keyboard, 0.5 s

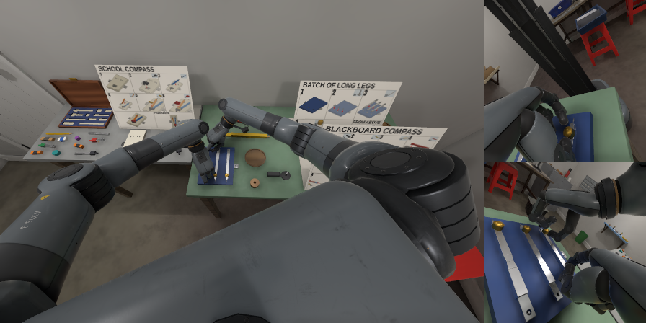R -126 675 442, -12 99 -8, -84 -14 -52, 0, tips 35 77 94, 29 110 121, 6 40 65, -13 38 59. L -167 670 298, -1 100 0, -50 0 87, 9, tips 17 -29 107, 26 -64 109, 6 -44 75, -13 -41 66. Base. Head -24 61. Camera 696, 0 88 48, 100 0 0

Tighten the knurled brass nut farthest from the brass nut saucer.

L> a3 w4 q54 x1
